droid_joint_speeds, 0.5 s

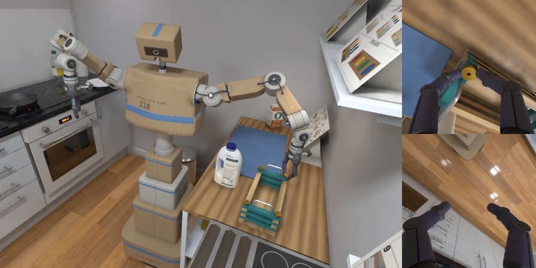R joints 150 45 -118 124 -84 42 123, 294 -311 332, 1 0 -100, 80 61 0, 62, tips 0 -40 146, 0 39 147. L joints 28 117 -74 85 -48 28 -78, 85 711 128, 0 0 -100, 87 49 0, 20, tips 0 18 146, 0 -18 146. Torso joints 537. Base. Camera 1076 544 837, -83 -24 -50, -32 94 7

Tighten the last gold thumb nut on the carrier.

[0.00, 0.00, 0.00, 0.00, 0.00, 0.00, 0.00, 0.51, 0.000, 0.000, 0.000, 0.000, 0.000, 0.000, -0.47, 0.09, 0.02, 0.07, 0.50, 0.13, -1.77, 0.97, 0.000, -0.003, -0.001, 0.000, 0.005, -0.001, 0.000, 0.000, 0.000, 0.000]
